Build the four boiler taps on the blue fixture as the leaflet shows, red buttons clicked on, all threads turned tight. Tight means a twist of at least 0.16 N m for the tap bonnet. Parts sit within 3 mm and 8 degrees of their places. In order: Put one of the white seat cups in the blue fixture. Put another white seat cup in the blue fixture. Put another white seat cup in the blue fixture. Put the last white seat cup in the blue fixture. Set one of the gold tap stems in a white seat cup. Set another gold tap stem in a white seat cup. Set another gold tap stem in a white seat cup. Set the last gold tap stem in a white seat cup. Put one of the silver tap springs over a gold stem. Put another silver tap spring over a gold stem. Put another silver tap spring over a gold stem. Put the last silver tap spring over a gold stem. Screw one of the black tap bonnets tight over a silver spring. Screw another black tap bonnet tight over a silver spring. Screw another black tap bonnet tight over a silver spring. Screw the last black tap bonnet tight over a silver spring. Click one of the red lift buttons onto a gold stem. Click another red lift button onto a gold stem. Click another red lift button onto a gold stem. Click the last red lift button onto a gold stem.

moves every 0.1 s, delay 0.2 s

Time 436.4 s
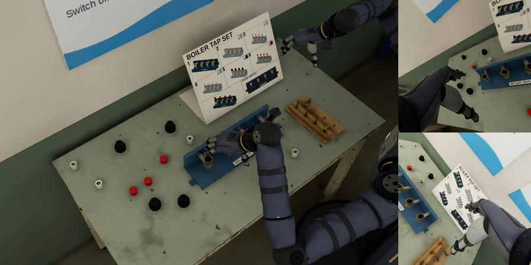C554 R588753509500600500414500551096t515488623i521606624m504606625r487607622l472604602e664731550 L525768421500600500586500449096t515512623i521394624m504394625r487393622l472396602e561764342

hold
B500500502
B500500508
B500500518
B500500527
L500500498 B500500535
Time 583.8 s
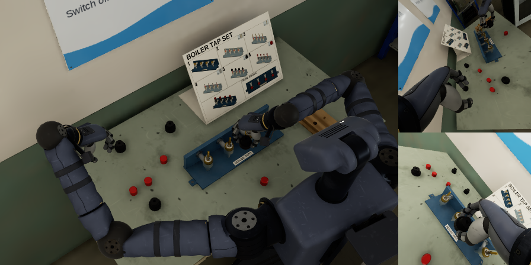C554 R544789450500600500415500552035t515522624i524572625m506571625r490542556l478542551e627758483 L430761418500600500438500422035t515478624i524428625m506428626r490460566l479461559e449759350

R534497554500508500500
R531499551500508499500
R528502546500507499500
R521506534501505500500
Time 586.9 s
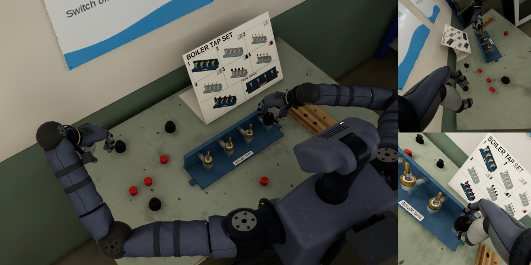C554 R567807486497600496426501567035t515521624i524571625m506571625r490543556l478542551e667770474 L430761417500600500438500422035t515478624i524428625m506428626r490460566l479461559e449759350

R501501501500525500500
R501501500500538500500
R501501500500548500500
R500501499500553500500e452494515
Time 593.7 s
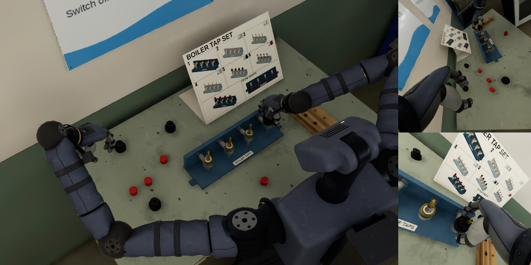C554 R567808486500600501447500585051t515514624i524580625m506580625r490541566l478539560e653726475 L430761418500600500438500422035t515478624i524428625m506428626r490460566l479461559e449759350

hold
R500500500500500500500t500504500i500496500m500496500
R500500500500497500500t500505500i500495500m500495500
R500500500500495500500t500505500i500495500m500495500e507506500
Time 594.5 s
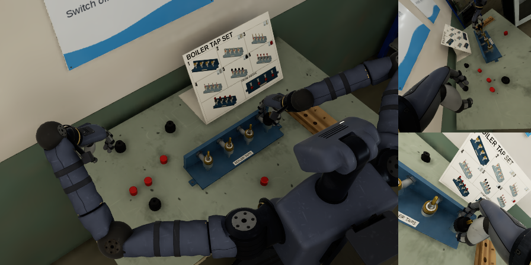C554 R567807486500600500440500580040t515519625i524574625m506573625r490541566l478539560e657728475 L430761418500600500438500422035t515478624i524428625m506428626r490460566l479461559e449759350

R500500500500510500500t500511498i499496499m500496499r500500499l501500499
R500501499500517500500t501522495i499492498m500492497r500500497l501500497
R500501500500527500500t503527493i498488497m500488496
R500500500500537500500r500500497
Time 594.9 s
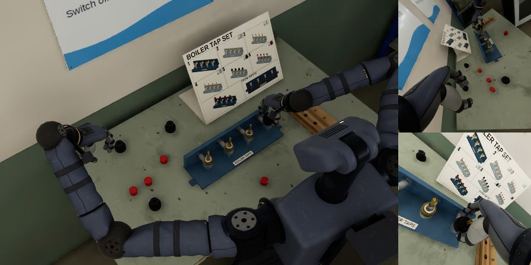C554 R567807486500600500448500585037t514520624i524572625m506572626r490541565l479539559e656729476 L430761418500600500438500422035t515478624i524428625m506428626r490460566l479461559e449759350

R500500500500545500500t504526493i498486497m499486496r500500497l501501497
R500501500500550500500e451498504
R500501500500552499500r500500497
R500501500500553499500i499487497r500501497l500500498e453499498
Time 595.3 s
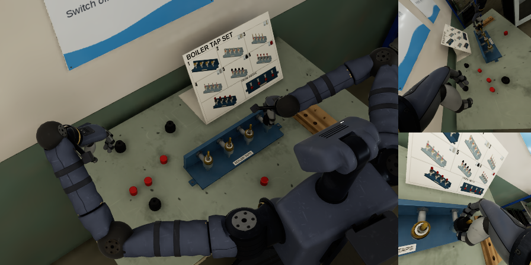C554 R567807486500600500502500600035t515521624i524571625m506571625r490541561l479539556e642729478 L430761418500600500438500422035t515478624i524428625m506428626r490460566l479461559e449759350

R500501500500554499500
R500501500500553500500r500501497l500500498e466505497
R500501500500553500500e471503496
R500501500500553500500e474498494
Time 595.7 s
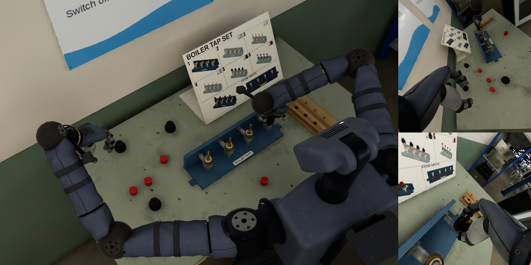C554 R567807486500600500572500570035t515521624i524571625m505571626r490541558l479540553e624729478 L430761417500600500438500422035t515478624i524428625m506428626r490460566l479461559e449759350

R499501501499553500500r500501499l500501499
R499501501499553500500
R500501501499554500500
R500501501500554501500e505512505
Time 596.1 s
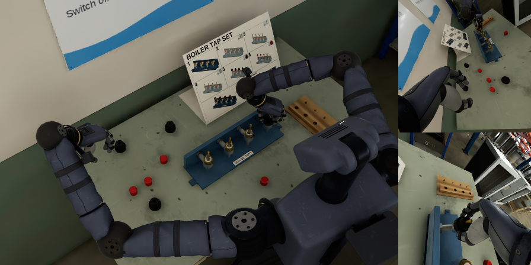C554 R567807486500600500600500499034t514522624i525571625m505571626r490542557l479540552e614730477 L430761417500600500438500422035t515478624i524428625m506428626r490460566l479461559e449759350

R500501501500553501500
R500501501500553501500
R500501501500553501500
R500501501500553500500
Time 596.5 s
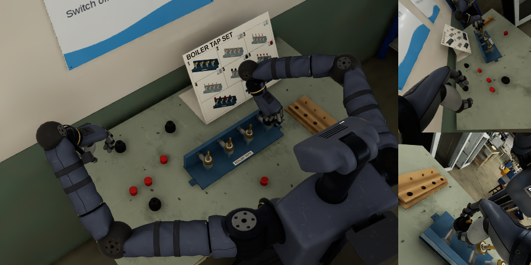C554 R567807486500600500570500429034t515521624i525571625m505571626r490542557l478541552e616735479 L430761417500600500438500422035t515478624i524428625m506428626r490460566l479461559e449759350

R500501501500554501500
R500501501500554501500
R501501501500553501500
R501501501500553501500
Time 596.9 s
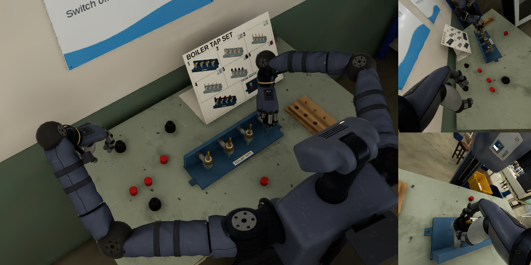C554 R567808486501600500500500400034t515521624i525571625m505571626r490542557l478541552e629737481 L430761417500600500438500422035t515478624i524428625m506428626r490460566l479461559e449759350

R501501501500553501500e546487491
R501501501500552501500
R501501501500544501500e534489489
R501501500501532501500e526498492
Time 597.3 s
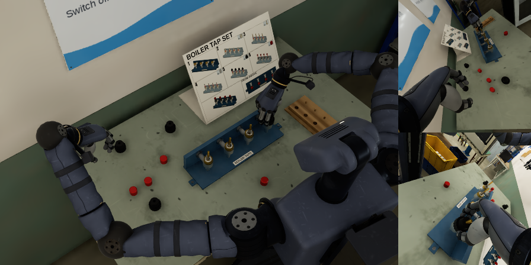C554 R567808486501600500430500429034t515521624i525571625m505571626r490542557l478541552e647734479 L430761418500600500438500422035t515478624i524428625m506428626r490460566l479461559e449759350

R500501500501518501500
hold
hold
hold
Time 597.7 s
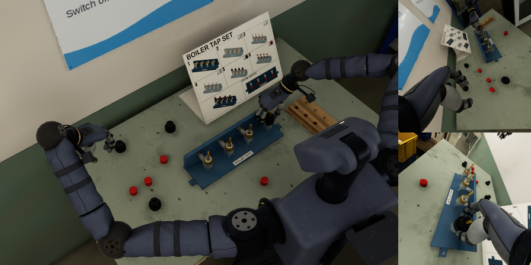C554 R567808486500600500408500462034t515521624i525571625m505570626r490542557l478541552e658731476 L430761418500600500438500422035t515478624i524428625m506428626r490460566l479461559e449759350

R501501500500502500500t502513498i498493499m500494498
R501501500500503500500t499500500i500500501m500499500
R500501500500501500500t500498500i500501500m500501500
R500501500500497500500t500497500i500502500m500502500
R501501500500491500500t501497500i500504500m500504500
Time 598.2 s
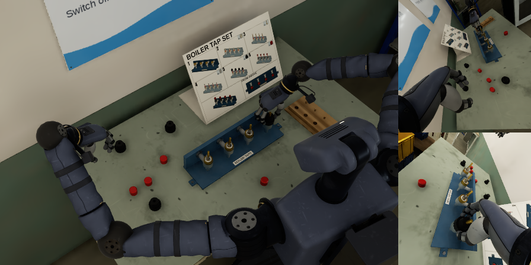C554 R567808486500600500407500464036t514521624i524572626m505571626r490542557l478541552e658730475 L430761418500600500438500422035t515478624i524428625m506428626r490460566l479461559e449759350

R501501501500486500500t501493500i500508500m500509500r500499502l500500502
R500500501500477500500t501495500r500499504l500499503
R499499500500468500500t500497500i499504499m501504499r500499503
R499499500500458500500r500499506l501499505
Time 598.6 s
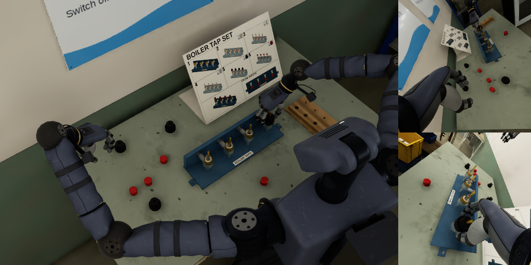C554 R567808486500600500411500453045t515516624i525576626m505576626r490542557l478541552e657733476 L430761418500600500438500422035t515478624i524428625m506428626r490460566l479461559e449759350

R500500500500451500500
R500501500500448500500r500499505l501499504
R499500500500447500500l500500502
R499500499500447499500
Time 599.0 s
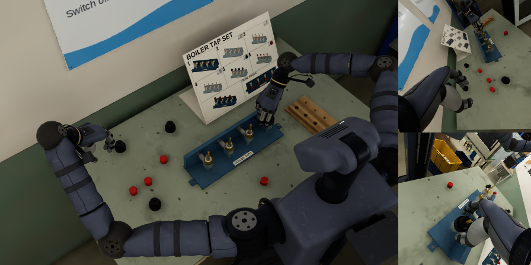C554 R567808486500600500452500412052t515513624i524580625m506580625r490540563l479539557e645739481 L430761418500600500438500422035t515478624i524428625m506428626r490460566l479461559e449759350

R500500499501447499500l500500501e456498498
R500500500501447499500
R500499500501447499500
R500500500501447499500e473492494
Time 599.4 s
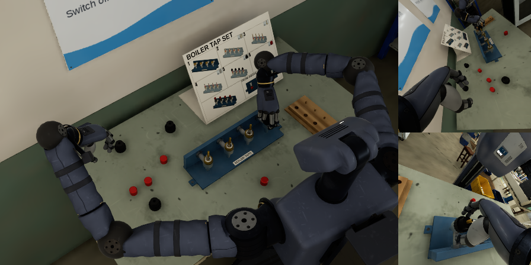C554 R567808486499600500527500404052t515513624i524580625m506580625r490540566l479539559e627741482 L430761418500600500438500422035t515478624i524428625m506428626r490460566l479461559e449759350

R500500501501447500500e478479491
R500499500501447500500
R501499500501447500500
R501500500500447499500
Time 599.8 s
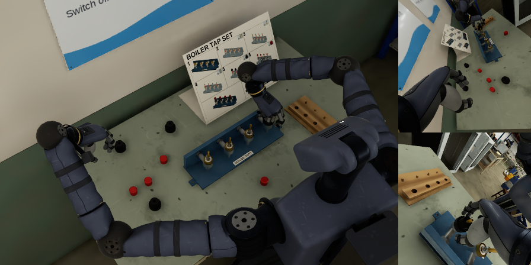C554 R567808486499600500587500451052t515513624i524580625m506580625r490540566l479539560e615736479 L430761418500600500438500422035t515478624i524428625m506428626r490460566l479461559e449759350

R500500500500447499500e506485497
R500500500500448500500
R500499500500448500500
R501500500500448500500
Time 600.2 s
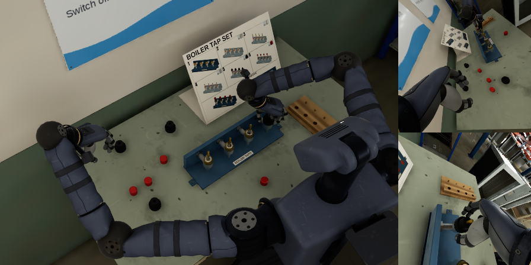C554 R567808486500600500596500527052t515513624i524580625m506580625r490540566l479539560e615730477 L430761418500600500438500422035t515478624i524428625m506428626r490460566l479461559e449759350

R501500500500447500500
R500500500500447500500
R500499500500448501500
R501500500500448501500
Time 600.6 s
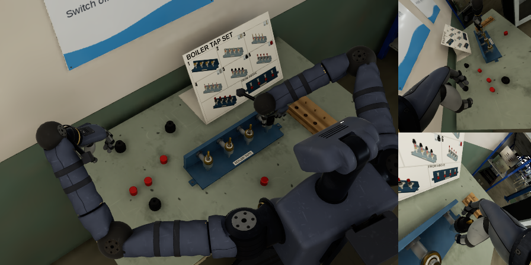C554 R567808486500600500549500587052t515513624i524580625m506580625r490540566l479539560e626725477 L430761417500600500438500422035t515478624i524428625m506428626r490460566l479461559e449759350

R501500500500449500500
R501500500500457500500
R500499500500469501500
R500500501500483501500
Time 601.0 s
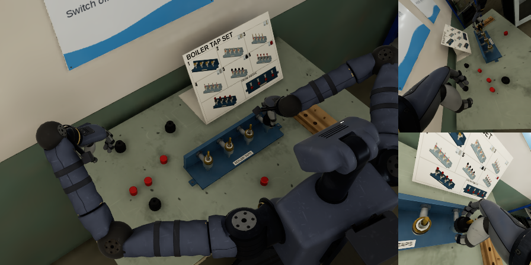C554 R567808486501600500475500597052t515513624i524580625m506580625r490540566l479539560e645725477 L430761418500600500438500422035t515478624i524428625m506428626r490460566l479461559e449759350

hold
hold
R500500500
R500500500500500500500t500504500i500496500m500496500
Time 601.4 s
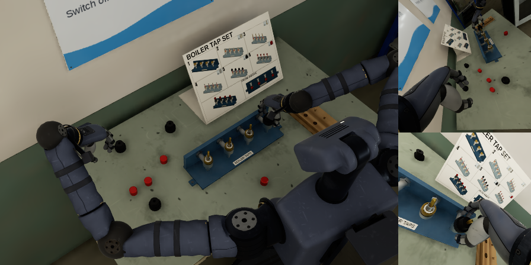C554 R567808486500600500447500585052t515513624i524580625m506580625r490540566l479539560e654727475 L430761418500600500438500422035t515478624i524428625m506428626r490460566l479461559e449759350

R500500500500497500500t500505500i500495500m500495500
R500500500500495500500t500505500
R500500500500495500500t500505500i500496500m500495500
R501500500500496500500t500504500i500496500m500496500
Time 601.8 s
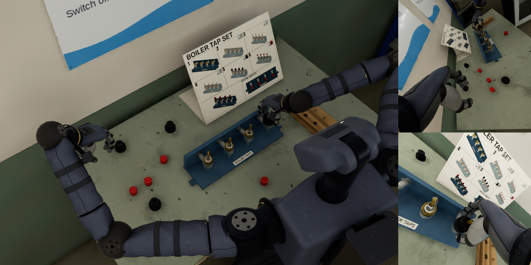C554 R567808486500600500445500583045t515517624i524576625m506576625r490540566l479539560e655727475 L430761418500600500438500422035t515478624i524428625m506428626r490460566l479461559e449759350

R501500500500499500500t500499500i500496500m500496500e505506501
R500500500500503500500i500496500m500500501e502510503
R500500500500510500500t500506499i500499500m500498500e493504503
R500500500500518500500t501516497i499494499m500493498r500501498l500500498
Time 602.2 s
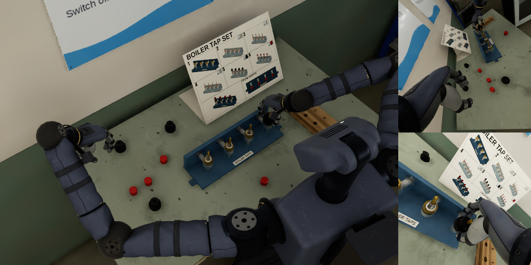C554 R567808486500600500442500581040t515518625i524573625m506573625r490540566l479539560e656728475 L430761417500600500438500422035t515478624i524428625m506428626r490460566l479461559e449759350

R500500499500527500500t502524494i499491498m500490496r500500497
R500500500500536500500t502518496i499492498m500492497l501500497
R499500501500545500500t503519496i499490498m499491497r500500497l501501497
R499500501500550500500t503521495i498489498m499490497r500500497e450498504
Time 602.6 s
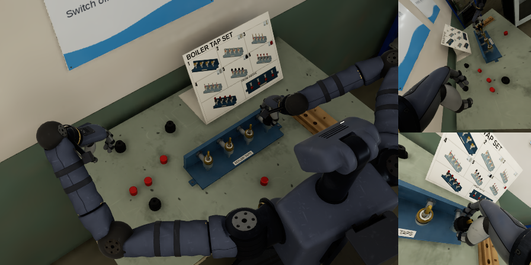C554 R567808486500600500470500595036t514521624i524572625m506572625r491540564l479539558e651729477 L430761417500600500438500422035t515478624i524428625m506428626r490460566l479461559e449759350

R499500500500553500500t504524494i498488497m499489496l500500498
R499500500500553499500r499500497l500500498e453499498
R500500500500553499500t504526493i499486497m500487496l500500498
R500500500500553499500r500501497l500501498e466505497
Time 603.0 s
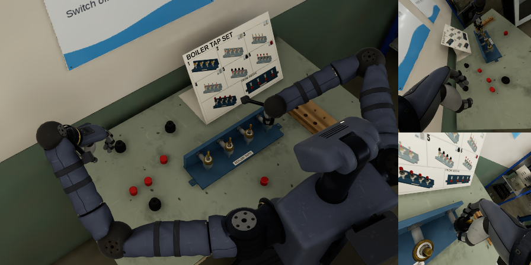C554 R567808486500600499550501587035t514521624i523571625m505571625r490540560l479540555e627729479 L430761418500600500438500422035t515478624i524428625m506428626r490460566l479461559e449759350

R500501500500553500500e470500495
R499501500500553500500e475498494
R499500501500554500500r499501499l500501498
R499501501500554500500
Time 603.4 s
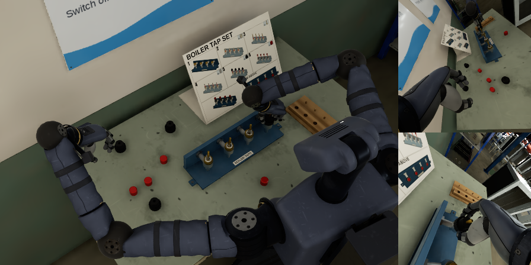C554 R567808486500600500593500536035t514521624i524571625m506571625r490541558l479540553e618730478 L430761418500600500438500422035t515478624i524428625m506428626r490460566l479461559e449759350

R500501501500553500500
R500501501500553500500i498486496r500501499e505510504
R500501501499553500500
R500501501500553501500
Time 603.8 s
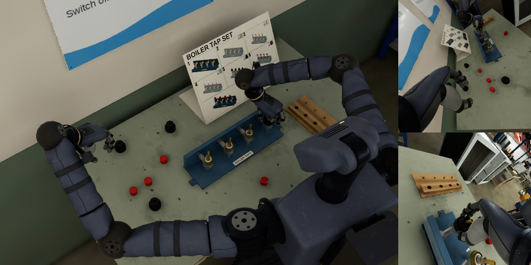C554 R567808486500600500588500452035t514521624i524571625m506571625r490542557l478541551e614735478 L430761418500600500438500422035t515478624i524428625m506428626r490460566l479461559e449759350

R500501501500553501500
R500501501500553501500
R500501501500554501500
R500501501500554501500
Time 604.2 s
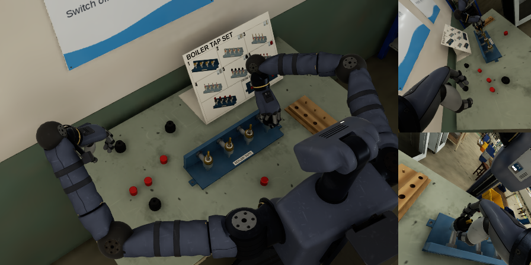C554 R567808486500600501538500407035t514521624i524571625m506571625r490542556l478541551e621737480 L430761417500600500438500422035t515478624i524428625m506428626r490460566l479461559e449759350

R501501501499553501500
R501501501499553501500
R501501501500553501500
R501501501500552501500
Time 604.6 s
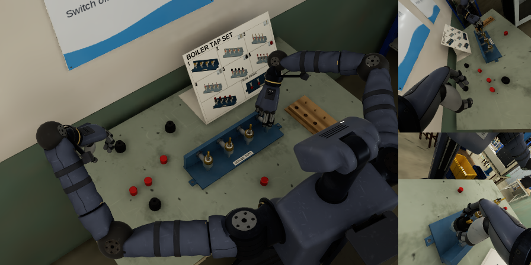C554 R567808486500600500462500408035t514521624i524571625m506571625r490542556l478541551e638737481 L430761417500600500438500422035t515478624i524428625m506428626r490460566l479461559e449759350

R501501500500544501500
R501500500500532501500e522490491
R500500500500518501500
hold
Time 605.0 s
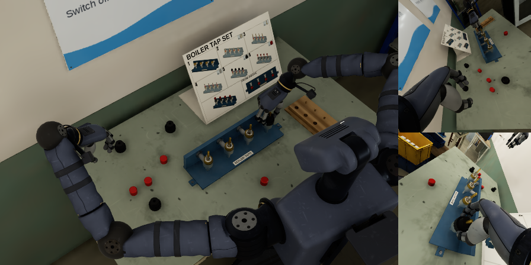C554 R567808486500600500412500453035t514521624i524571625m506571625r490542556l478541551e655732477 L430761417500600500438500422035t515478624i524428625m506428626r490460566l479461559e449759350

hold
hold
R500501500500502500500t502513497i499493498m500494498e503503500
R500501500500503500500t499500500i500500501m500499500e504504500
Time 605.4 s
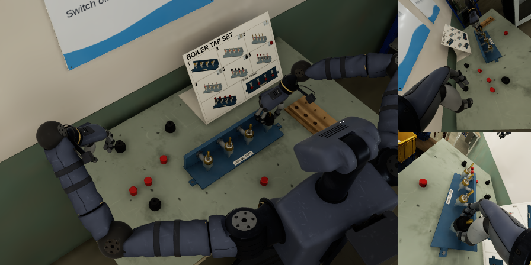C554 R567808486500600500408500462035t514521624i524571625m506571625r490542556l478541551e658730475 L430761418500600500438500422035t515478624i524428625m506428626r490460566l479461559e449759350

R501500500500501500500t500499500i500502500m500502500e503507501
R501500500500497500500t500498500i500503500m500503500e501509502
R500501500500492500500t501497500i500503500m500504500
R500500500500486500500t501493500i500507500m500507500r500499502l500499501
